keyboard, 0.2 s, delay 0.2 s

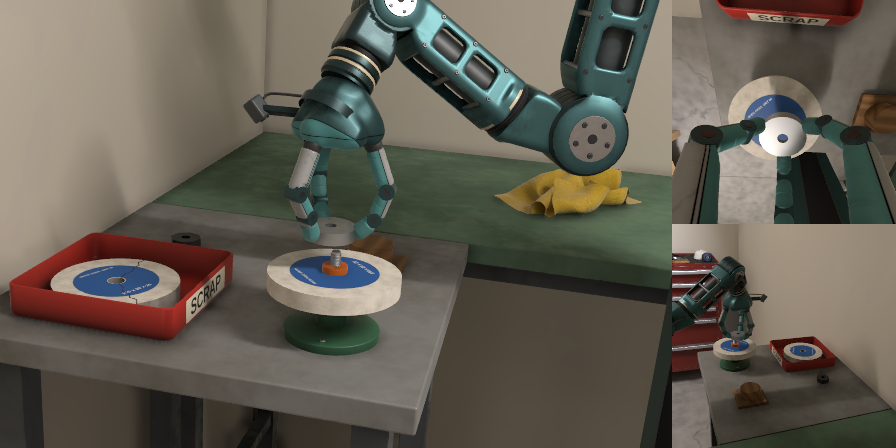R 14 306 945, 0 100 0, 65 0 76, 47, tips 0 -33 151, 27 16 151, -27 15 151. Base. Camera 434, 2 31 95, 100 -6 0

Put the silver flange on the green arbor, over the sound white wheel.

> d1 f2 s2 q1 x15
